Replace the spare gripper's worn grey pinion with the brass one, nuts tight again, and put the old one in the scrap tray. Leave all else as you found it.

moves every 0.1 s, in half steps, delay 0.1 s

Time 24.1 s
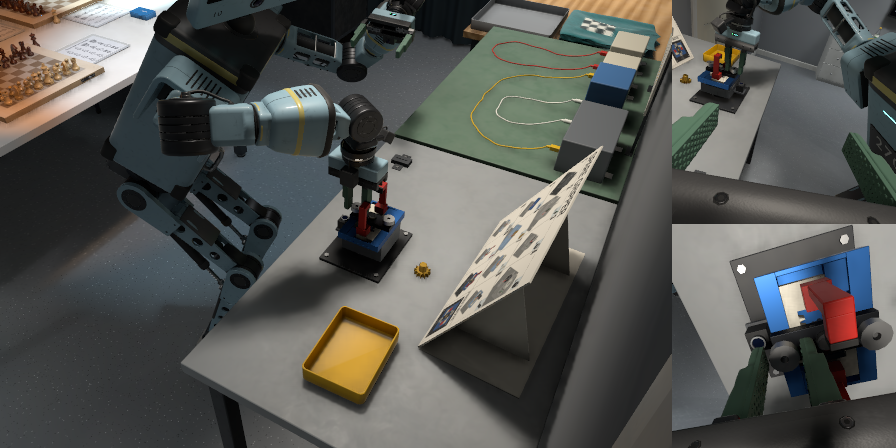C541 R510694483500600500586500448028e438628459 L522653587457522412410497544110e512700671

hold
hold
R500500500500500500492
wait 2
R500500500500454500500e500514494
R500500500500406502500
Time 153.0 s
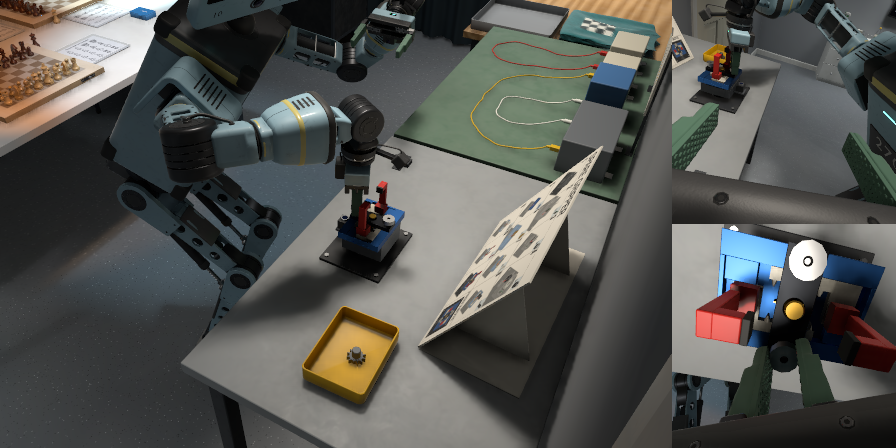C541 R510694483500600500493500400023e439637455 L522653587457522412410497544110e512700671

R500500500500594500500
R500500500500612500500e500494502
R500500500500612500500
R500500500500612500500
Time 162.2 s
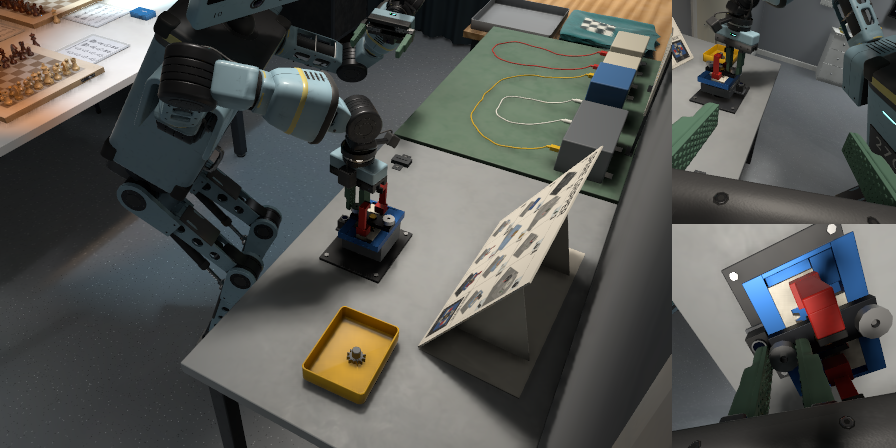C541 R510695483499600500573500431023e439612470 L522653587457522412410497544110e512700671

R502498500500458498507e495518482
R500500500500410500500
R498502500500390502500
R500502500500388500500
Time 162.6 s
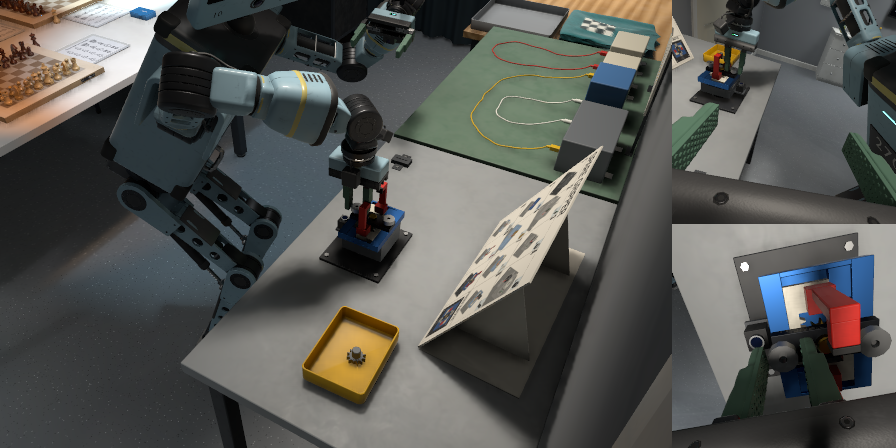C541 R510694483500600500594500465030e439614468 L522653587457522412410497544110e512700671

R500500500500388500500
R498500500498388500500
R500500500498388500500e497530480
R500502500500388500500
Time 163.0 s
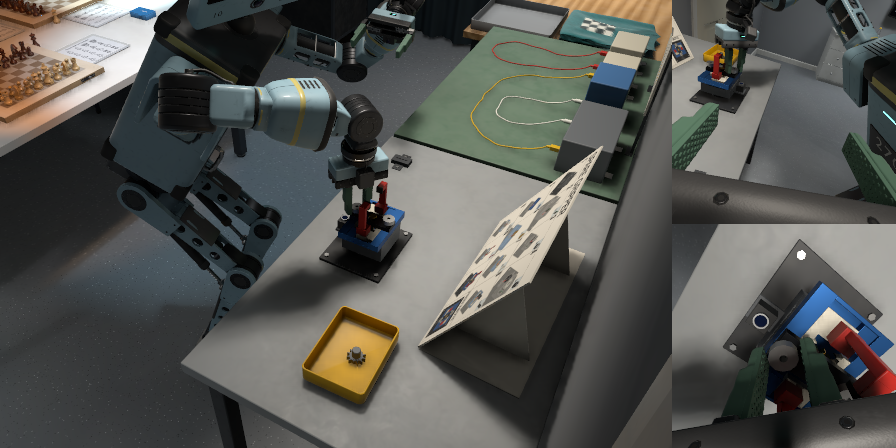C541 R510694483500600500589500547030e438620463 L522653587457522412410497544110e512700671

R500502498500390500500
R500500500500388500500
R500500500500388500500
R500500500500388502500
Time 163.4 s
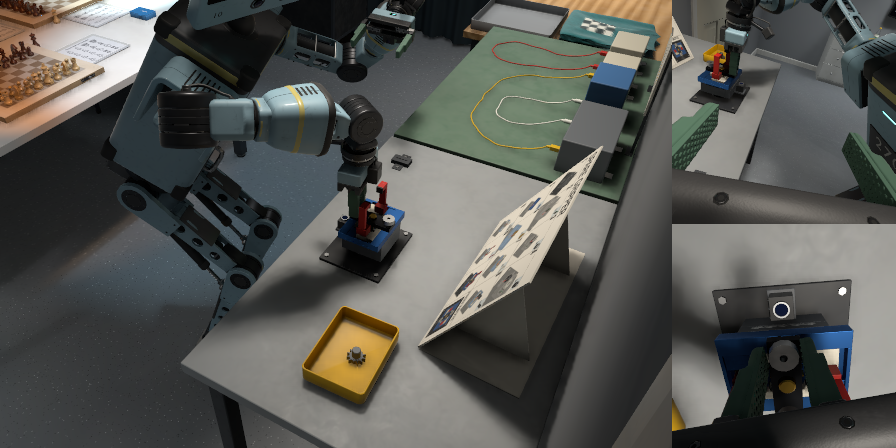C541 R510695483500600500525500597030e438626460 L522653587457522412410497544110e512700671

R500500500500388500500e503524488
R500500500500388500500
R500502500500390500500
R500500500500388500500
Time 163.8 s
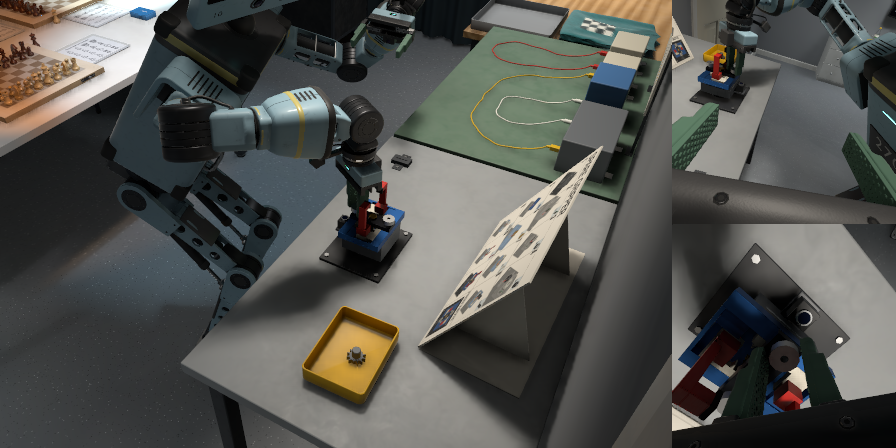C541 R510695483500600500445500584030e438630458 L522653587457522412410497544110e512700671

R500500502500388500500
R500500500500388500500
R500500500500388500500e501518492
R500500500500386500500
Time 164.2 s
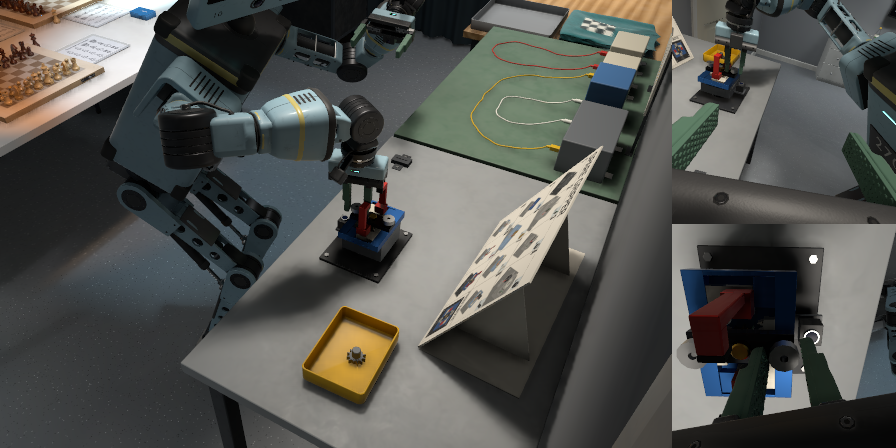C541 R510694483500600500401500515030e438632457 L522653587457522412410497544110e512700671

R498502500500388502500
R500500500500388502500
R500500500500388500500
R500500500500388500500e500516494
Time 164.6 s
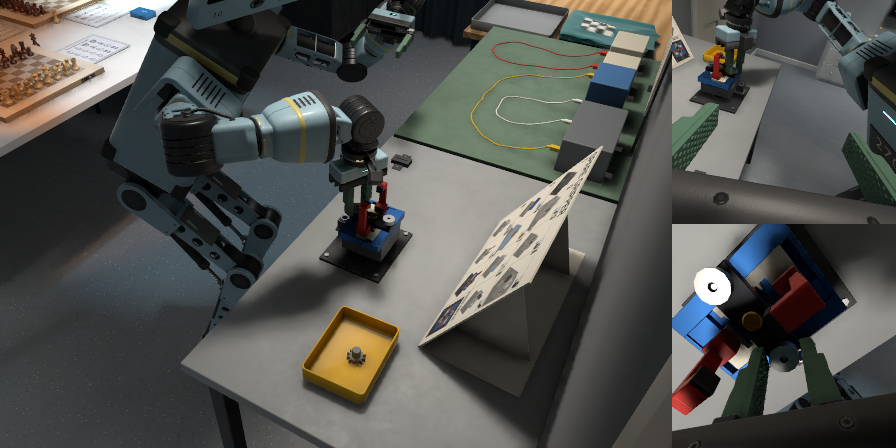C541 R510695483500600500423500437030e439635456 L522653587457522412410497544110e512700671

R500500500500388500500
R500500500500396500500
R500500500500434500500
hold
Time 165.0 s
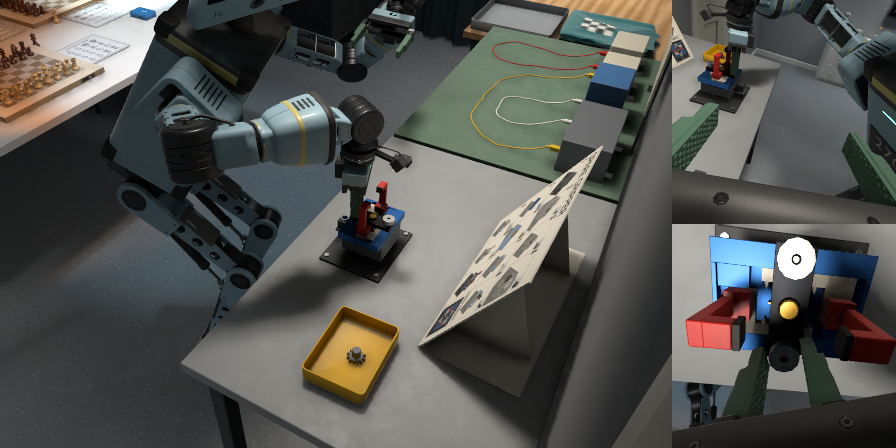C541 R510695483500600500489500401030e439638455 L522653587457522412410497544110e512700671

hold
R500500500500500500488
hold
hold
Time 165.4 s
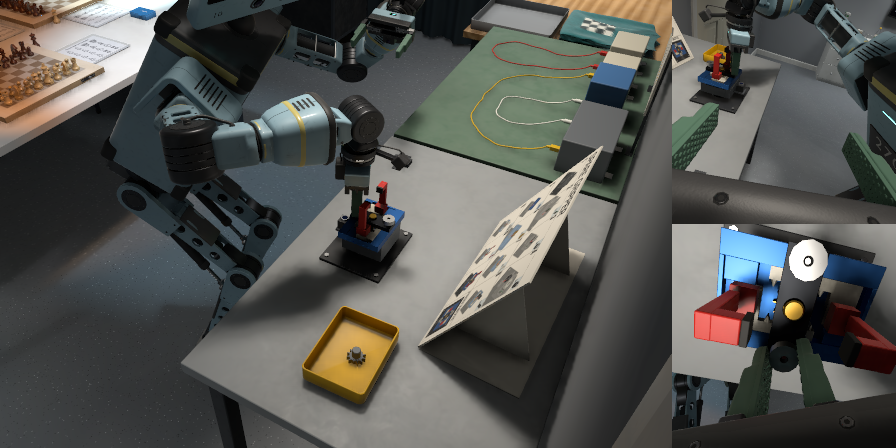C541 R510695483500600500493500400023e439638455 L522653587457522412410497544110e512700671

hold
R500500500500500500492
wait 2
R500500500500546500500
R500500500500594500500
R500500500500610500500e500494502
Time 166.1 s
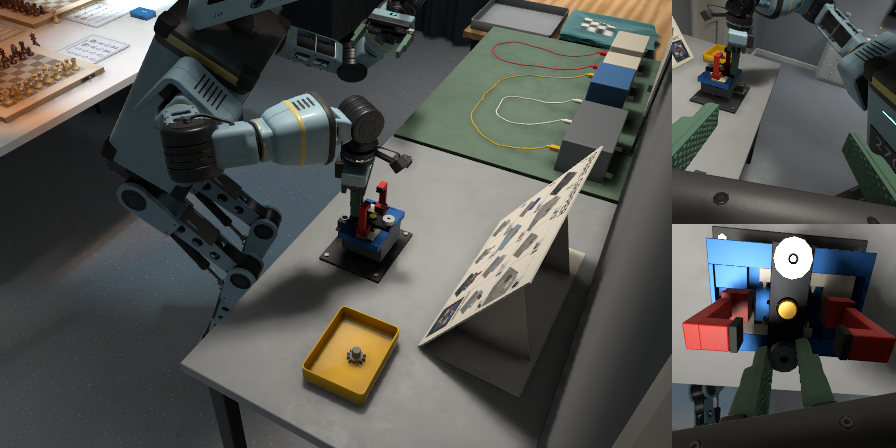C541 R510695483500600500470500405023e439637455 L522653587457522412410497544110e512700671

R500500500500612500500
R500500500500612500500
R500500500500612500500
R500500500500612500500e500492504
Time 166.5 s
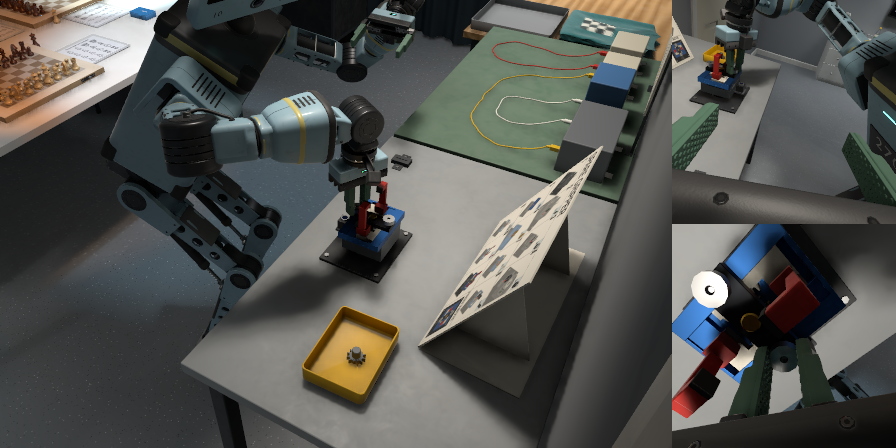C541 R510695483500600500409500458023e438635456 L522653587457522412410497544110e512700671

R500500500500612500500
R500500500500612500500
R500500500500612500500e500488504
R500500500500612500500
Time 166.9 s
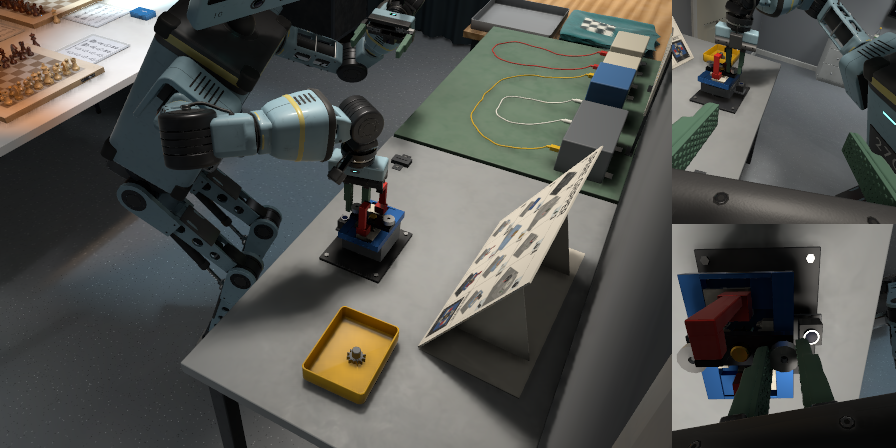C541 R510695483500600500408500539023e438633457 L522653587457522412410497544110e512701671

R500500500500612500500
R500500500500612500500
R500500500500612500500e500488506
R500500500500614500500
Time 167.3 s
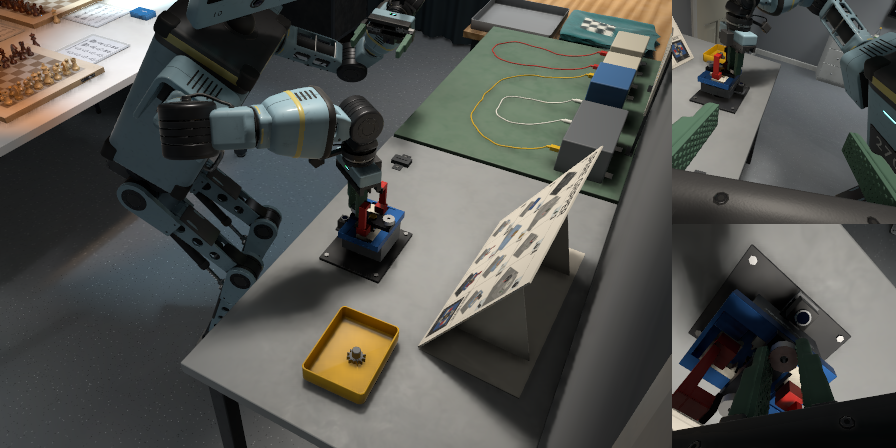C541 R510695483500600500467500594023e438629458 L522653587457522412410497544110e512700671

R500498500500614500500
R500498500500612500500
R500498500500610500500e501484510
R502498500500612500500
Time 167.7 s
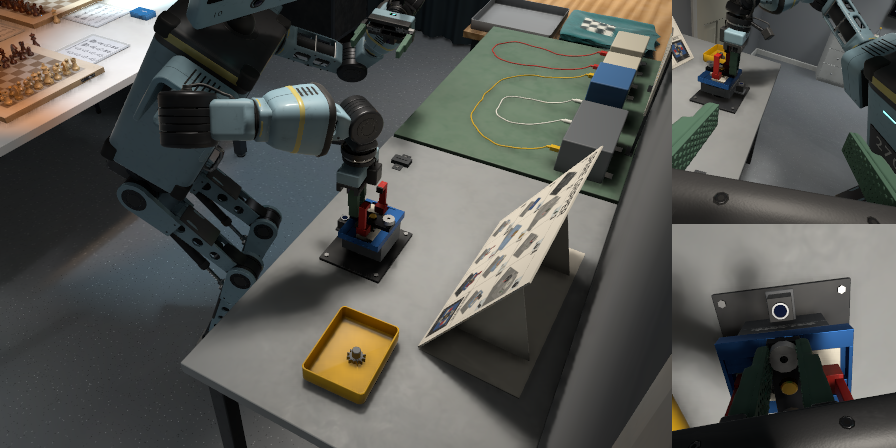C541 R510695483500600500548500588023e438625460 L522653587457522412410497544110e512700671

R502498500500612500500
R502498500500612500500
R502498500500612500500
R502498500500612500500e501474518
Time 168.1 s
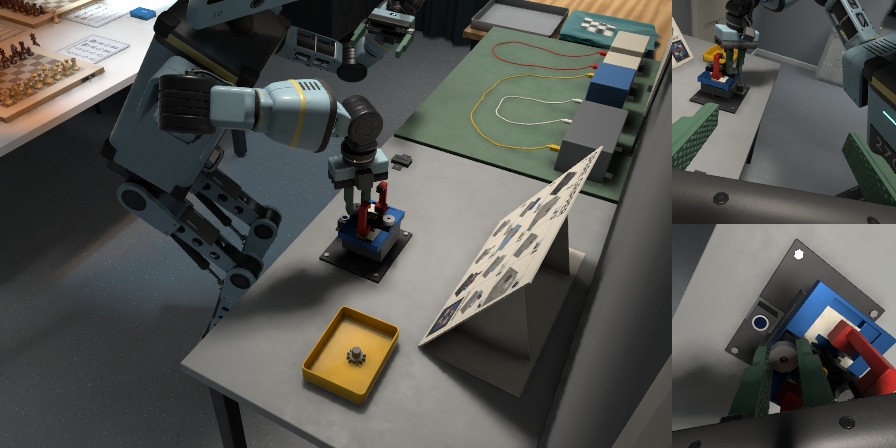C541 R510695483500600500597500522023e438621463 L522653587457522412410497544110e512700671

R502498500500612500500
R502498500500612500500
R502498500500604498500
R502498500500566500500
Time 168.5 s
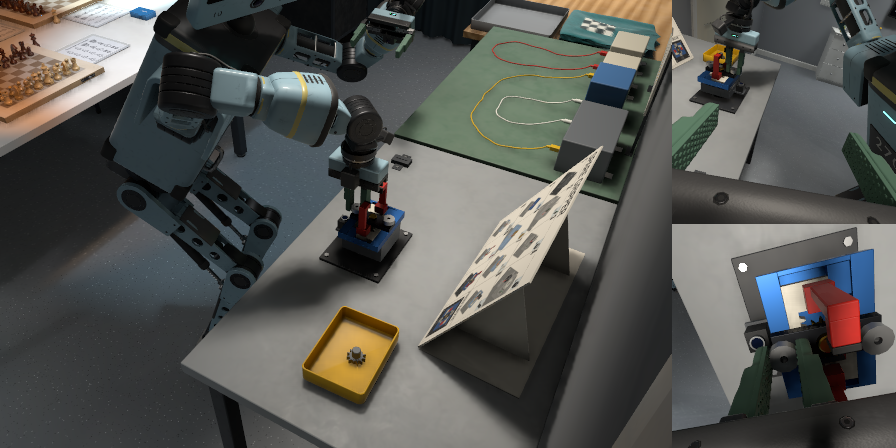C541 R510695483500600500582500443023e439615468 L522653587457522412410497544110e512700671

R502498500500516500514e500498502
R502498500498460500507
R502498500498416500500
R500502500500398500500
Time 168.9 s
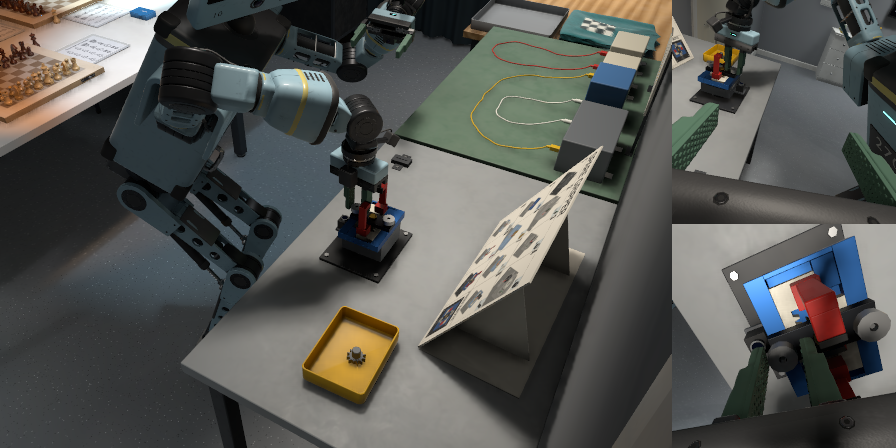C541 R510695483500600499583500445030e439613469 L522653587457522412410497544110e512700671

R498502500500394500500e494534472
R498500500500394500500
R500500500500396502500
R500500500500396502500
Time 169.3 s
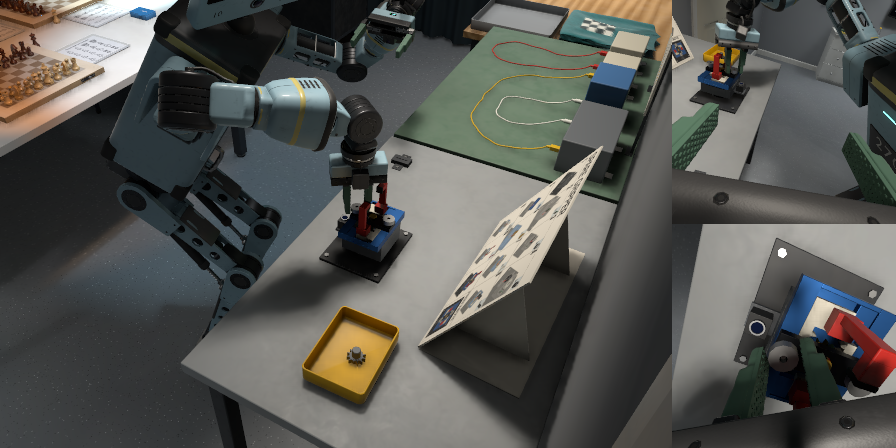C541 R510695483500600500598500521030e438619464 L522653587457522412410497544110e512700671

R500502500500396500500
R500502500500394500500e497528482
R498500500500396500500
R500500500500396500500
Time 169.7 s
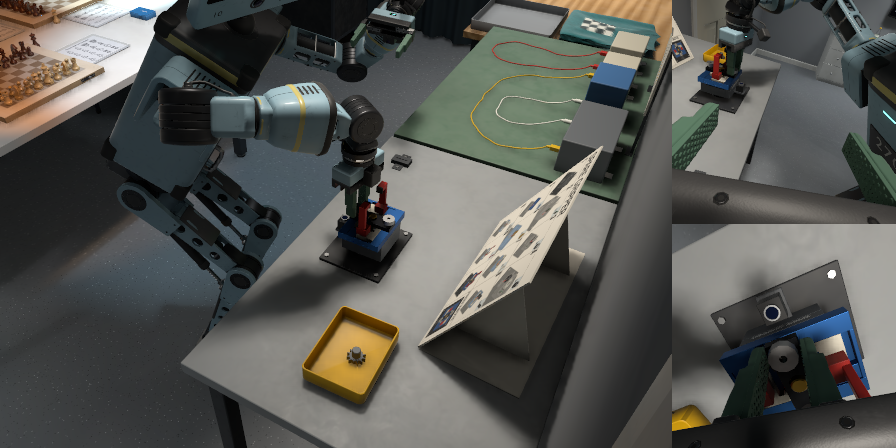C541 R510695483500600500555500584030e438625461 L522653587457522412410497544110e512700671

R500500500500396500500
R500500500500396500500
R500500500500396500500
R500500500500394500500e501520490
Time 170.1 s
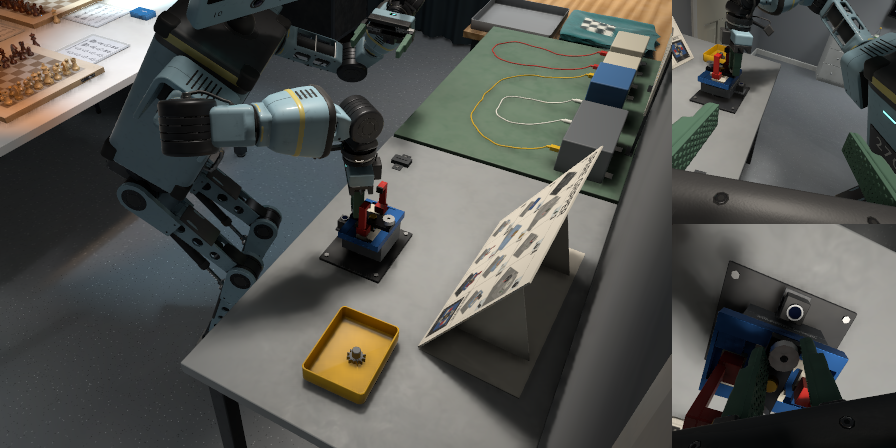C541 R510695483500600500480500598030e438628459 L522653587457522412410497544110e512700671

R500500500500394500500
R500502500500396500500
R500502500500396500500
R500500500500394500500
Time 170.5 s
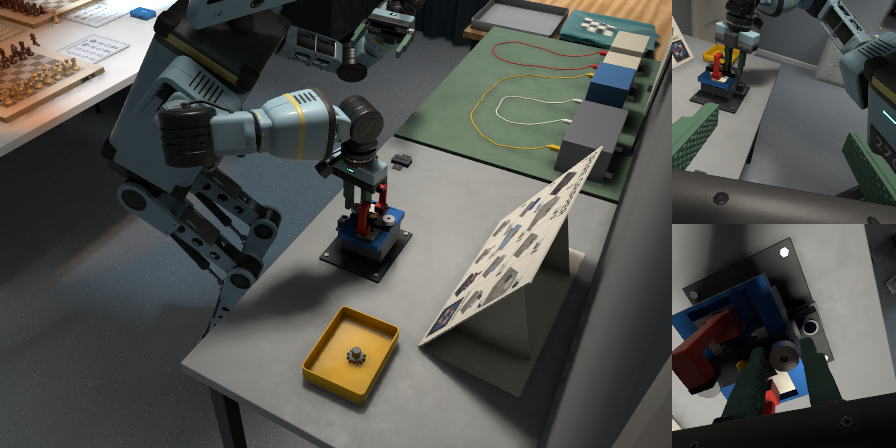C541 R510695483500600500417500555030e438632457 L522653587457522412410497544110e512700671

R500500500500402500500e502516494
R500500500500440502500
R500500500500478502500
R500500500500496500500
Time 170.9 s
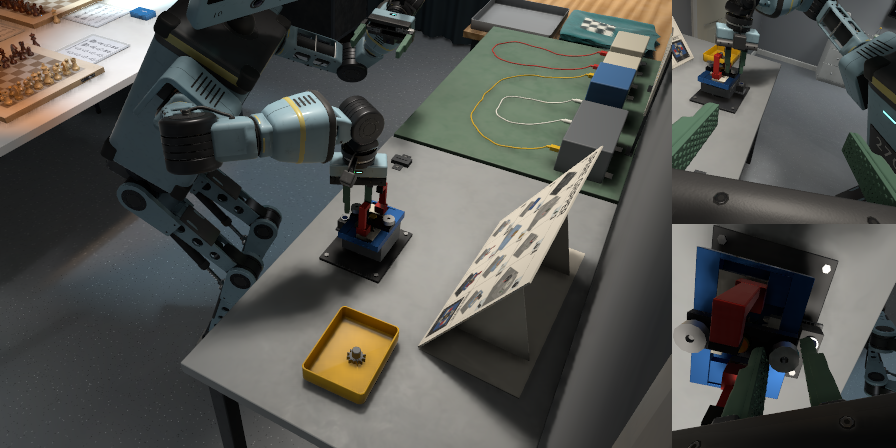C541 R510695483500600500400500502030e438634456 L522653587457522412410497544110e512700671

R500500500500500500488
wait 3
R500500500500500500492
hold
hold
R500500500500542500490
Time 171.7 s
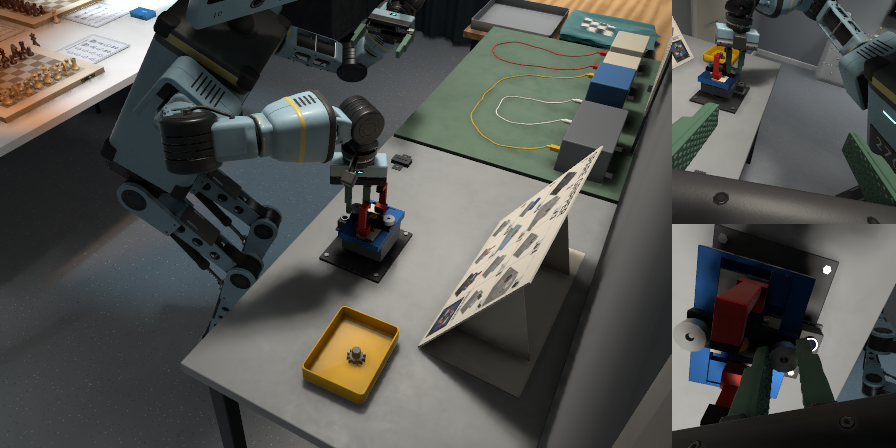C541 R510695483500600500400500501023e438634456 L522653587457522412410497544110e512700671

R500500500500582500500
R500500500500598498500
R500500500500598498500e498492504
R500500500500600500500
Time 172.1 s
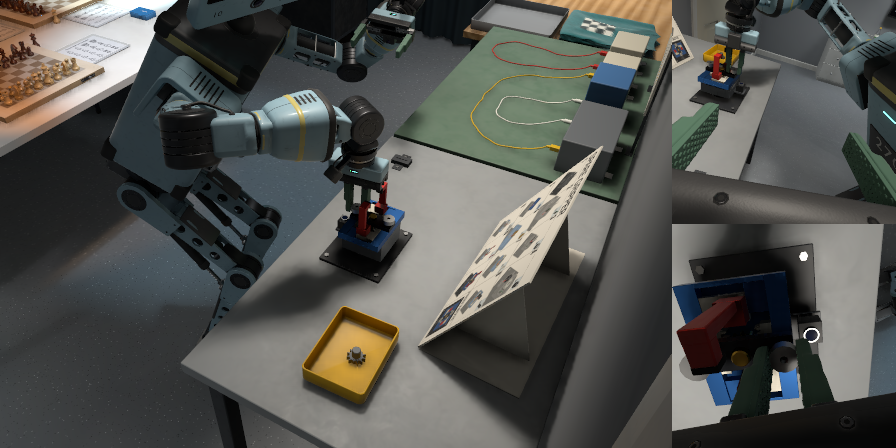C541 R510695483500600500412500548022e438632457 L522653587457522412410497544110e512700671

R500500500500600500500
R502500500500600500500
R502500500500600500500e500486506
R502500500500600500500
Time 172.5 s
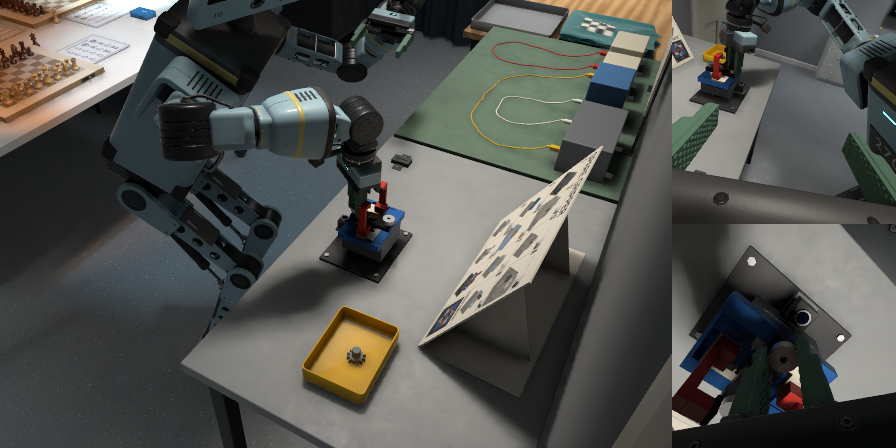C541 R510695483500600500468500595022e438629458 L522653587457522412410497544110e512700671

R502500500500598500500
R502500500500598500500e499486508
R502500500500600500500
R502498500500600500500
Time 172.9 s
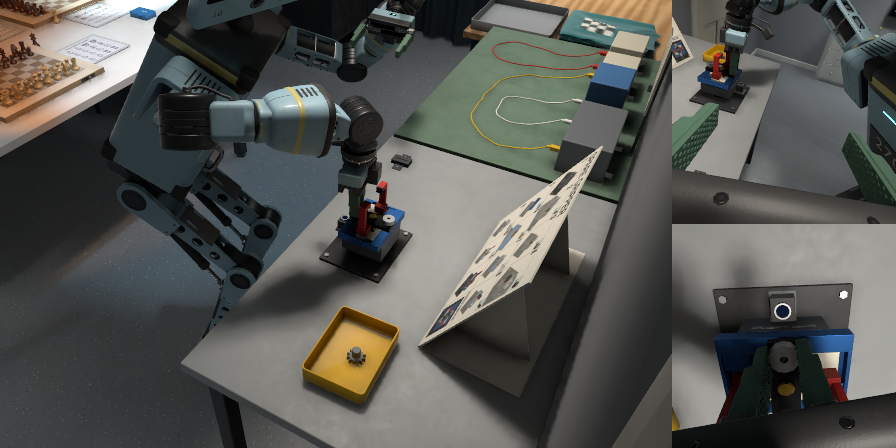C541 R510695483500600500540500591022e438626460 L522653587457522412410497544110e512700671

R502498500500600500500
R502498500500600500500e501480512
R502498500500600500500
R502498500500600500500
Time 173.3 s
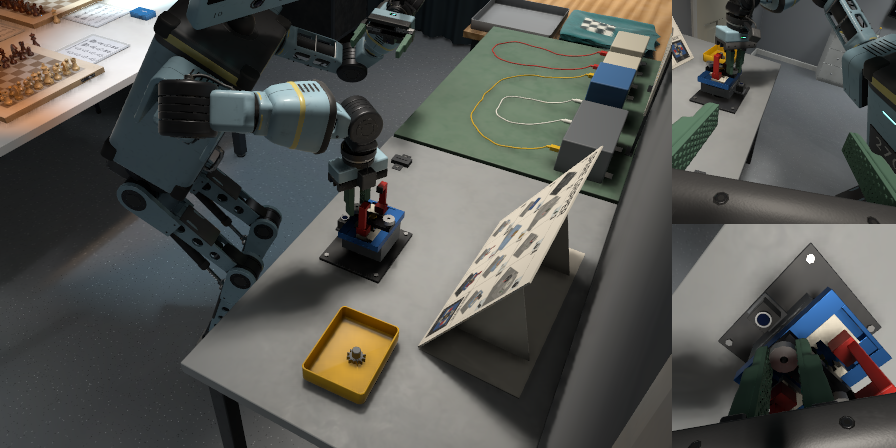C541 R510695483500600500592500540022e438622462 L522653587457522412410497544110e512700671

R502498500500598500500
R502498500500588500500e503480516
R502498500500576500500
R502498500500560500500
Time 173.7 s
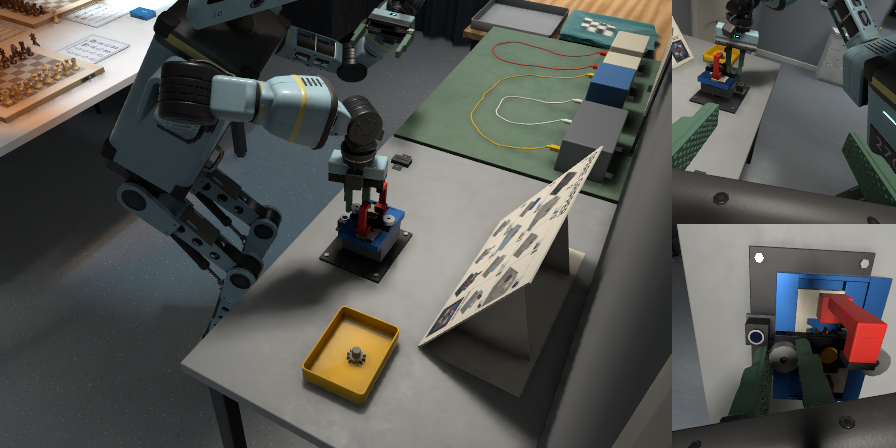C541 R510695483500600500597500477022e438617466 L522653587457522412410497544110e512700671

R502498500500546500500
R502498500500530500500
R502498500500520500500
hold
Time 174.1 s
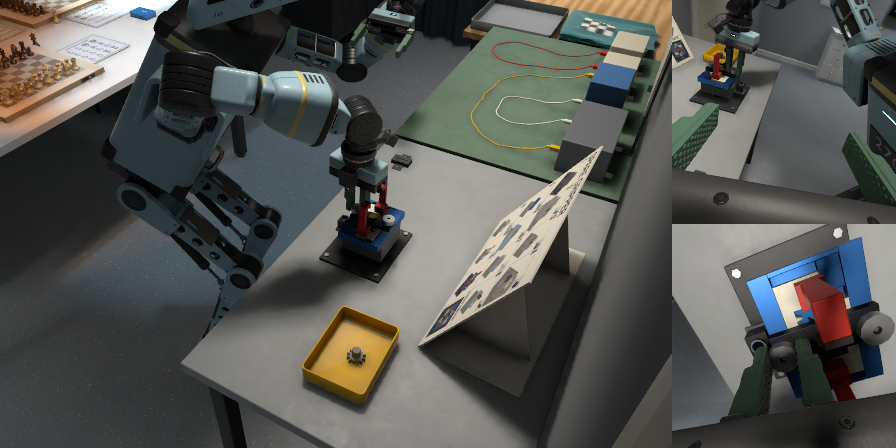C541 R510695483500600500580500440022e439614469 L522653587457522412410497544110e512700671

hold
R502498500500502498515
R502498500500502498510
hold
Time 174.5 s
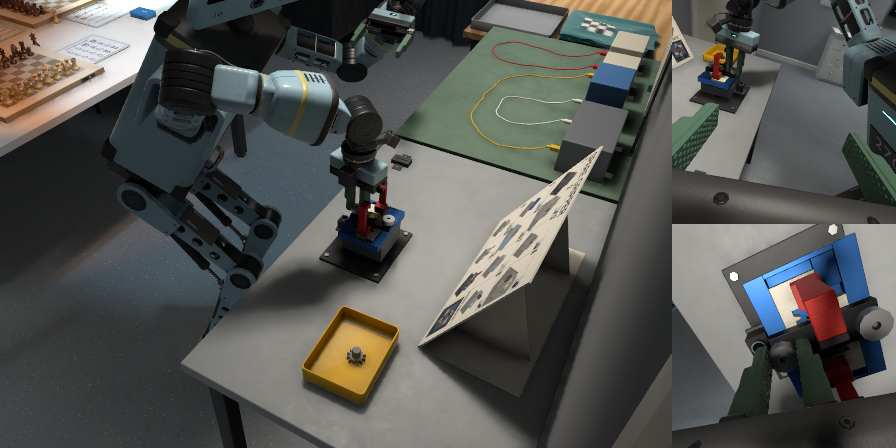C541 R510695483500600500577500436030e439614469 L522653587457522412410497544110e512700671

hold
R500498500
R500488500
R500472500
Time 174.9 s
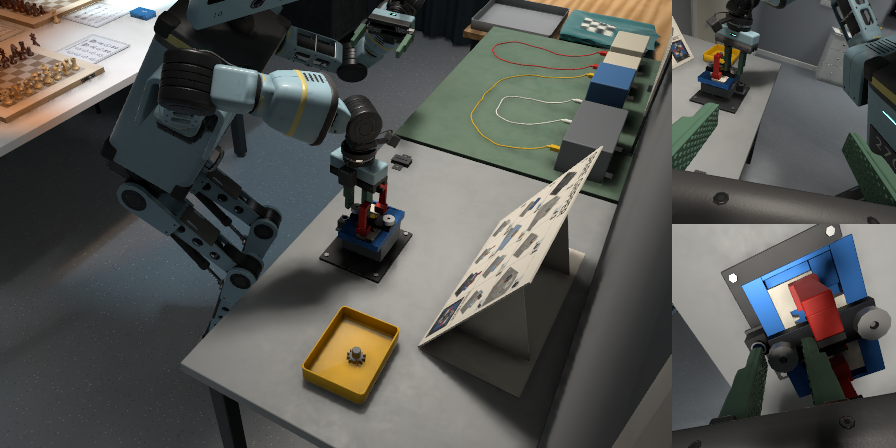C541 R510695483500600500577500436032e439613469 L522653587457522412410497544110e512700671

R498454500
R498442500
R498428500e486488505
R498418496498500500540e484500495
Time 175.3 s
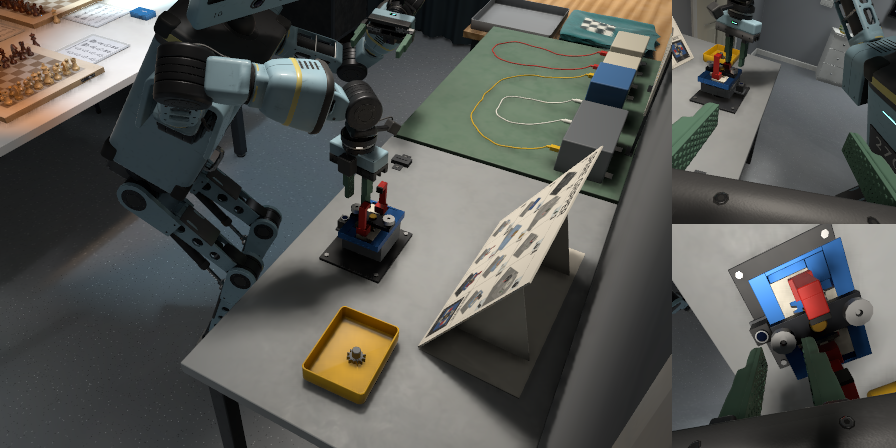C541 R510686483501600500577500436032e436611470 L522653587457522412410497544110e512700671

R496428478496500498540e481506489
R493446455492500493540
R491462429487500489531
R486474409483500485500
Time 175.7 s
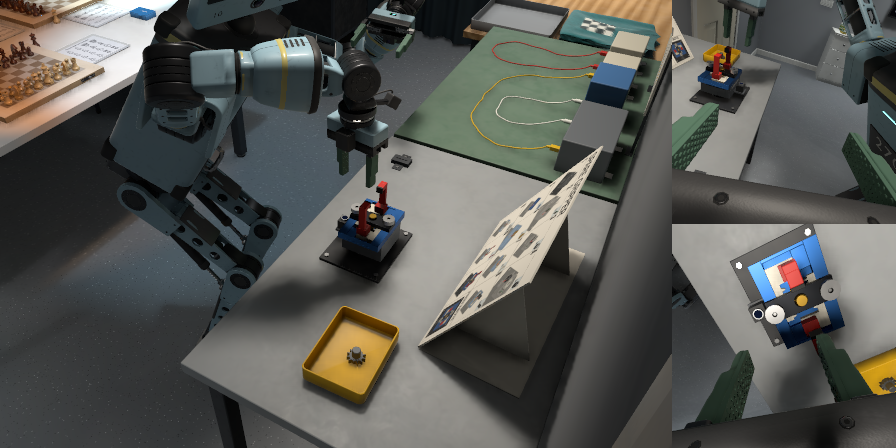C541 R509671478503600497577496436064e431611469 L522653587457522412410497544110e512700671

R483484401481500483500
R483490399479500481500
R481492398479502481500e448534470
R479492402481502485500e452538471
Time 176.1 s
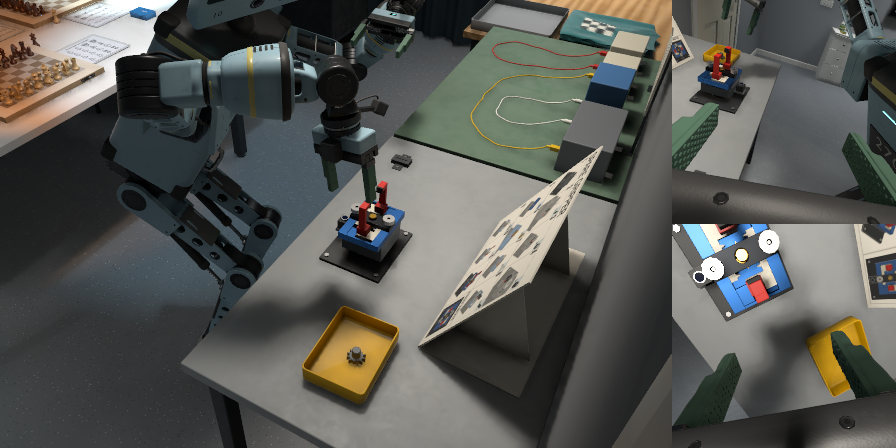C541 R506667458516597484575478438081e421615464 L522653587457522412410497544110e512700671

R482494419487500489500
R486496441492500493500
R494498468
R499498490
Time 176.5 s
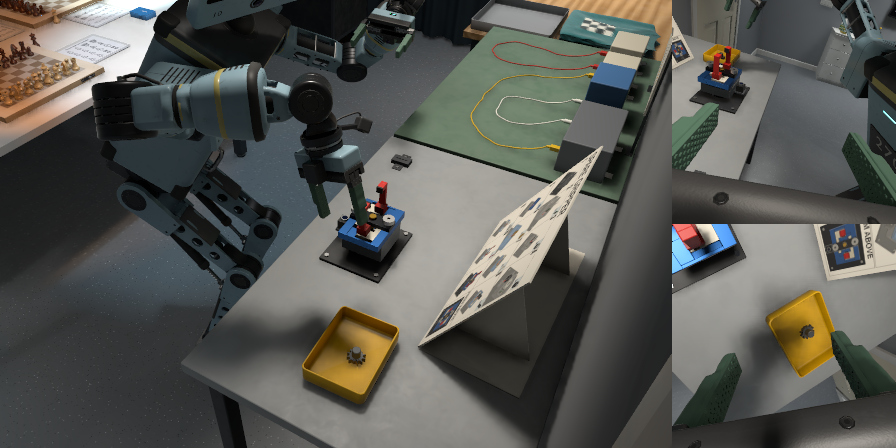C541 R503665440525594475572465440081e413622459 L522653587457522412410497544110e512700671

hold
hold
hold
hold
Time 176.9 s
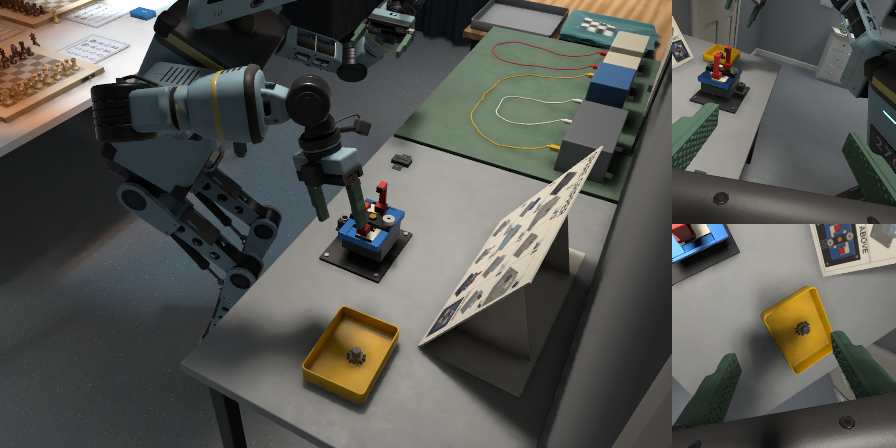C541 R502665439525593474572465440081e412622459 L522653588457522412410497544110e512700671

hold
hold
hold
hold
